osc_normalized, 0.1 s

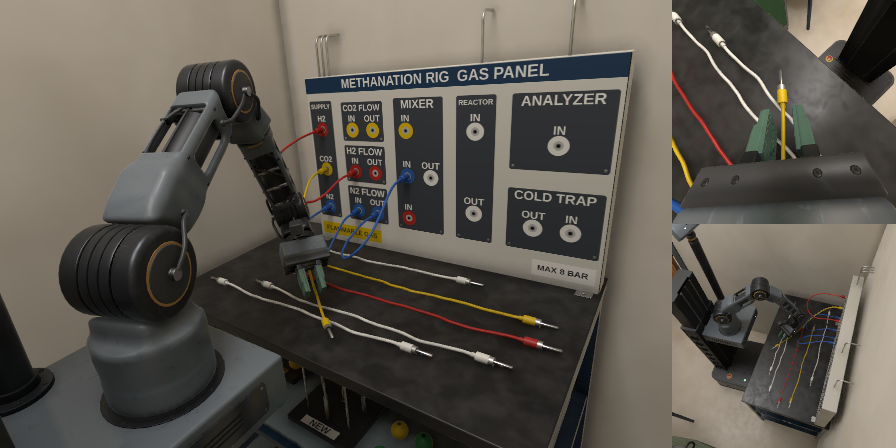R 414 29 65, -44 -60 -67, -81 59 0, 22. Base. Camera -157 -483 485, 74 57 -35, 58 -81 -10

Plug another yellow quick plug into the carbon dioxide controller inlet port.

[-0.032, -0.074, -0.050, -0.074, 0.047, -0.029, 0.52, 0.000, 0.000, 0.000]
